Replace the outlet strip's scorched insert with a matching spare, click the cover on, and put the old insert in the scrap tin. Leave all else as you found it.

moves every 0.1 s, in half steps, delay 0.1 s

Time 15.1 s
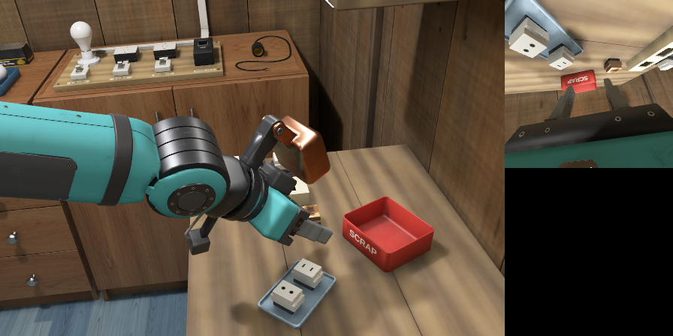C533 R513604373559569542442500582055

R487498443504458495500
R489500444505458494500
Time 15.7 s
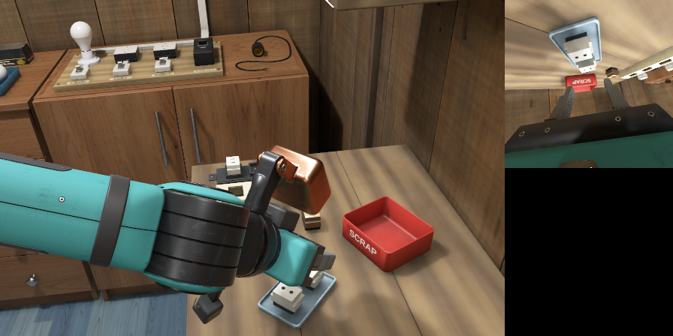C533 R511604362547564560422500562055

R499502496503498498500
hold
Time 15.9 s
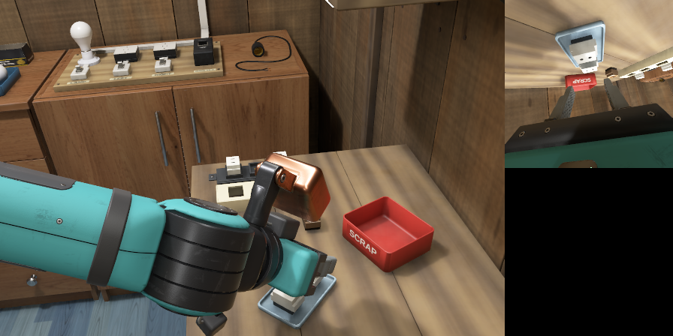C533 R511604360547562563420500560055

hold
hold
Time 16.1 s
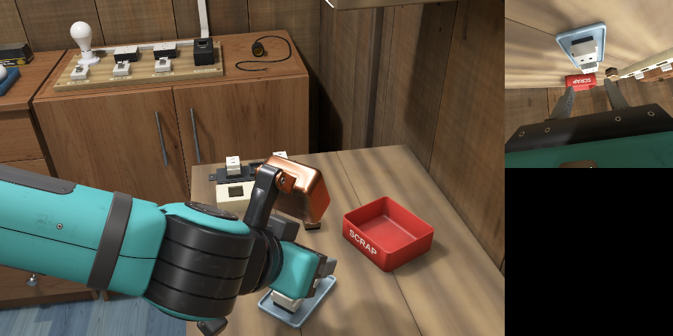C533 R511605360547562563420500560055

R502502513
R505508526500502500500
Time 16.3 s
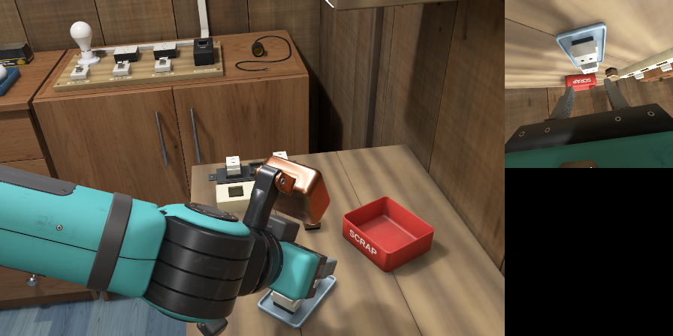C533 R511605360547562563420500560055

R506524528
R503538520500502500500
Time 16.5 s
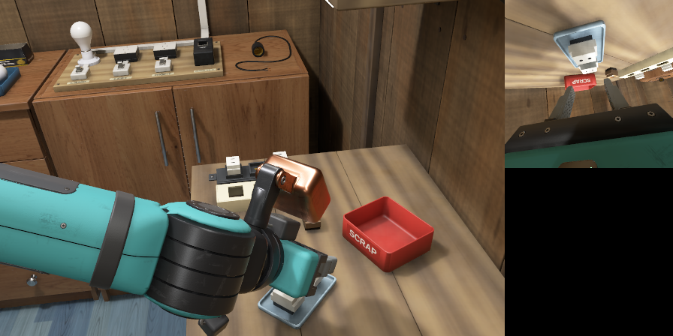C533 R512605362547562563420500560055

R500544510
R500542503
